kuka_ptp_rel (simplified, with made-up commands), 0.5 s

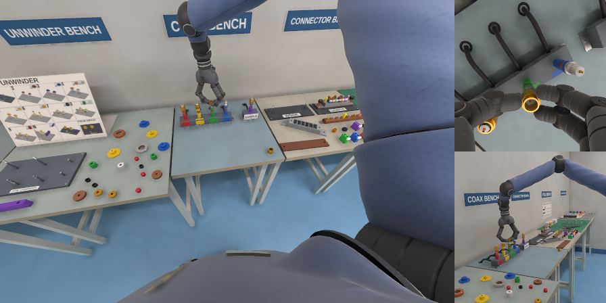R joints 121 12 -129 87 -66 33 -75, 836 -63 115, -6 -8 -100, -57 -82 10, 14, tips 0 -21 159, 15 15 160, -15 16 160. Torso joints 552. Base. Camera 133 -17 563, 63 -12 -77, -18 -98 0

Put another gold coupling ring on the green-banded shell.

PTP_REL {A1 -0.55, A2 -0.07, A3 -0.05, A4 -0.10, A5 0.25, A6 -0.45, A7 0.13}
GRIP(0.4)
